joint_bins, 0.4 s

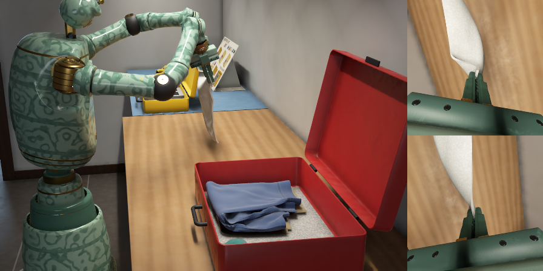R joints 89 16 -46 85 119 -149 -154, 599 -102 303, 31 10 -95, 95 -7 31, 3. L joints 122 30 -101 76 142 -91 125, 605 128 308, 14 -32 -94, -79 53 -30, 3. Torso joints 271. Base. Camera 165 -2096 731, 19 93 -30, 98 -20 -2

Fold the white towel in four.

126 120 123 111 93 147 135 0 113 123 134 105 128 135 110 0 129 128 128 128
